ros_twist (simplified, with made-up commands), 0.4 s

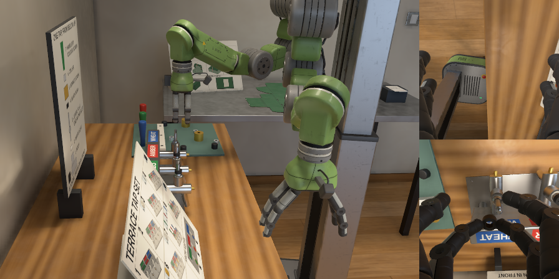R 421 71 205, 0 -1 -100, -14 99 -1, 58, tips 18 -51 147, 18 23 147, -18 15 147, -18 -15 147. L 115 597 188, 0 0 -100, 99 13 0, 126, tips 18 74 147, 18 -74 147, -18 -74 147, -18 74 147. Base. Camera 278 1280 648, 4 -92 -39, -100 -6 4

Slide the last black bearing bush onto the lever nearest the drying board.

right_twist: {linear: {x: -0.006, y: 0.031, z: 0.007}, angular: {x: 0.00, y: -0.01, z: 0.00}}
right_gripper: {position: 0.058}
right_thumb: {thumb_x: 0.000, thumb_y: 0.000, thumb_z: 0.000}
right_index: {index_x: 0.000, index_y: 0.000, index_z: 0.000}
right_middle: {middle_x: 0.000, middle_y: 0.000, middle_z: 0.000}
right_ring: {ring_x: 0.000, ring_y: 0.000, ring_z: 0.000}
left_twist: {linear: {x: 0.000, y: -0.001, z: 0.001}, angular: {x: 0.00, y: 0.00, z: 0.00}}
left_gripper: {position: 0.126}
left_thumb: {thumb_x: 0.000, thumb_y: 0.000, thumb_z: 0.000}
left_index: {index_x: 0.000, index_y: 0.000, index_z: 0.000}
left_middle: {middle_x: 0.000, middle_y: 0.000, middle_z: 0.000}
left_ring: {ring_x: 0.000, ring_y: 0.000, ring_z: 0.000}
cmd_vel: {linear: {x: 0.000, y: 0.000}, angular: {z: 0.000}}
